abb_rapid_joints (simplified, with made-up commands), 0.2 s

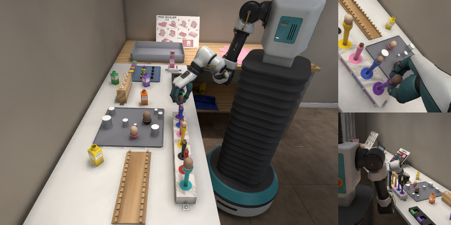R joints 9 10 119 -13 -95 35, 436 -328 131, 4 -1 -100, 79 -61 4, 17, tips 14 32 123, 24 65 125, 6 63 124, -10 43 56, -22 42 51. Torso joints 375. Base. Camera 1169 5 620, -72 -39 -57, -49 87 3
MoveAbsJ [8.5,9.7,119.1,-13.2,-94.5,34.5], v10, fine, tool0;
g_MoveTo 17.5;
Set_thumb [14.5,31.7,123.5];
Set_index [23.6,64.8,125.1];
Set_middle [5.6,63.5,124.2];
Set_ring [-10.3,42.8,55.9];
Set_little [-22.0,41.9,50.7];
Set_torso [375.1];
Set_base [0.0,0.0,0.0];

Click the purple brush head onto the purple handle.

MoveAbsJ [7.6,9.7,117.8,-12.8,-93.5,35.0], v50, fine, tool0;
g_MoveTo 2.7;
Set_thumb [19.4,63.7,109.5];
Set_index [21.3,47.2,119.1];
Set_middle [5.3,49.2,118.7];
Set_ring [-10.4,43.1,55.9];
Set_little [-21.6,41.7,50.9];
Set_base [-0.1,0.0,0.0];
